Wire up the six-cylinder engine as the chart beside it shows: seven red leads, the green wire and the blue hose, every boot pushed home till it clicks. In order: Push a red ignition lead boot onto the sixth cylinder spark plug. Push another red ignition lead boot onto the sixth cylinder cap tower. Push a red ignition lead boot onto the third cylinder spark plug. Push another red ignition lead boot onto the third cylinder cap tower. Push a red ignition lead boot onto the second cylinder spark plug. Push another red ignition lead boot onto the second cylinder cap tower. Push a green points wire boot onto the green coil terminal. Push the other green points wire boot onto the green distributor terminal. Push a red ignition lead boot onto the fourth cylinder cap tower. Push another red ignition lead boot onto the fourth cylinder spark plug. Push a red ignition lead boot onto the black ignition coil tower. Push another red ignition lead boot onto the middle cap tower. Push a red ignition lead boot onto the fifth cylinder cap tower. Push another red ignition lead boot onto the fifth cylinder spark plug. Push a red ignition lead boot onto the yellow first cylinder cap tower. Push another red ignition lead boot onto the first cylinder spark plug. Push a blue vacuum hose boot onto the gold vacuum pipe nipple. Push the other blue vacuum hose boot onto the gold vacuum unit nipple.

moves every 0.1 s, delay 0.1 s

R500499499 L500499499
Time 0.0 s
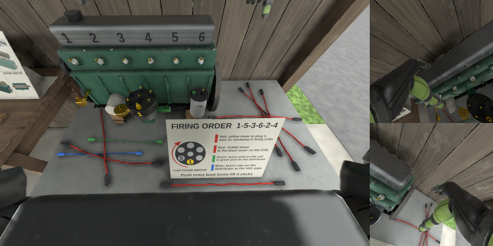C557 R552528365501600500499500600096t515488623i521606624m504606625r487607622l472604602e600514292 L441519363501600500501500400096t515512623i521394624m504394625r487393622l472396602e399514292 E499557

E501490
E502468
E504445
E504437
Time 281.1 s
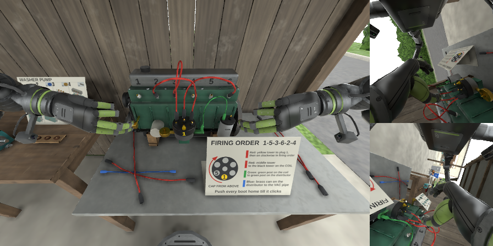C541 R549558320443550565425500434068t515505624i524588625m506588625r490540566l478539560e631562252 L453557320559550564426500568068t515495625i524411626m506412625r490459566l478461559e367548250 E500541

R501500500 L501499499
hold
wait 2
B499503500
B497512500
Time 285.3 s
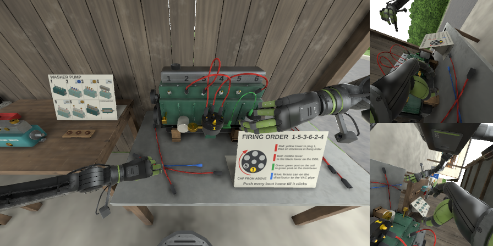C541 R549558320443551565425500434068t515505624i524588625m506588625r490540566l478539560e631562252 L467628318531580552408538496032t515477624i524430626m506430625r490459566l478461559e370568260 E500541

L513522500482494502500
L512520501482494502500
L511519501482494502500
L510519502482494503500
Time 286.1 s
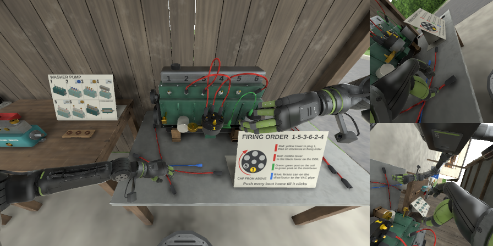C541 R549558320443551565425500434068t515505624i524588625m506588625r490540566l478539560e630562252 L477648317519598507409520464032t515477624i524430626m506430625r490459566l478461559e382579277 E500541

L504514501485496503500
L502511501488496503500
L501507500492497502500
L500503499496499501500
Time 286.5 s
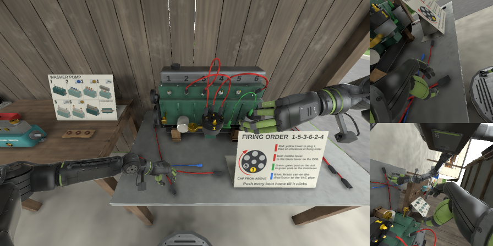C541 R549558320443551565425500434068t515505624i524588625m506588625r490540566l478539560e630562251 L478654317514598486411506454032t515477624i524430626m506430625r490459566l478461559e387580283 E500541

hold
hold
hold
L506506495
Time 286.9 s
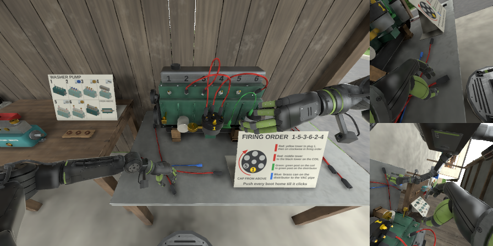C541 R549558320443551565425500434068t515505624i524588625m506588625r490540566l478539560e630562251 L479655317513598483412503453032t515477624i524430626m506430625r490459566l478461559e388581284 E500541

L512513490501500500500
L512516489
L509514492
L505511494
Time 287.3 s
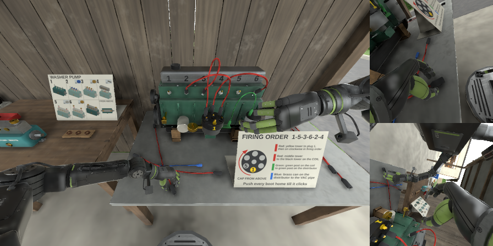C541 R549558320443551565425500434068t515505624i524588625m506588625r490540566l478539560e630562251 L483661314513598483411504454032t515477624i524430626m506430625r490459566l478461559e391585285 E500541

L502508496
L500504498
L499501499
hold
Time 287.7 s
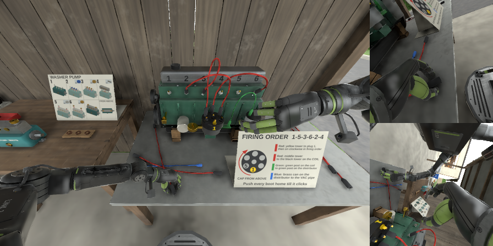C541 R549558320443551565425500434068t515505624i524588625m506588625r490540566l478539560e630562251 L484664313513598483412504454032t515477624i524430626m506430625r490459566l478461559e392587285 E500541

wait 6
L499500500
L499501500
L499502499
L499503498500501500500
L500503499
